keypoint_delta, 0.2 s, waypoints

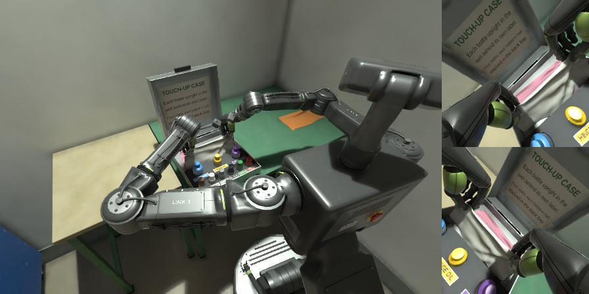R 22 593 714, -3 100 -5, -73 1 68, 1, tips 16 42 122, 21 57 125, 4 58 125, -13 53 122, -27 55 109. L -127 595 626, 0 100 -2, 35 -2 -94, 0, tips 16 -42 123, 21 -57 126, 4 -56 125, -12 -50 122, -28 -52 109. Base. Camera 1497, 0 68 73, 100 1 0

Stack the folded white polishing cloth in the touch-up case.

R497507508492501507499500501t500504499i500495498m500499500r500500500l500501500 L495506507499501506499500506t500492497i500508498m500504498r500500500l500500500 B500500500
